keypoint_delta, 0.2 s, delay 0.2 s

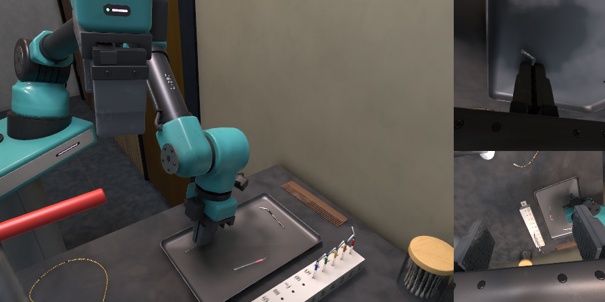R -110 130 303, -13 99 -5, -41 -1 91, 94. L -47 509 491, -20 97 -16, 65 0 -76, 2. Camera 530, 0 53 85, 100 0 0

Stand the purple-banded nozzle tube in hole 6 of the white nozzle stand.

L504488499495500502501500495
